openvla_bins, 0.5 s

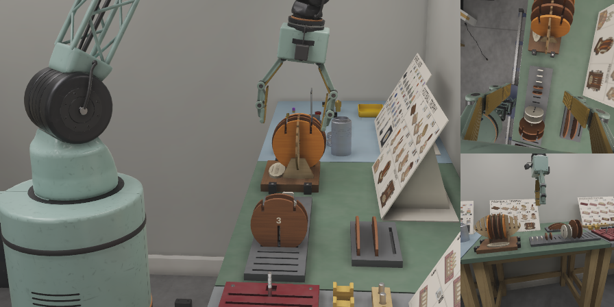R 160 -82 1830, -10 94 33, 99 14 -10, 143. Base. Camera 700, -3 -95 -29

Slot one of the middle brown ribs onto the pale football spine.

112 166 45 129 128 128 207 128 128 128
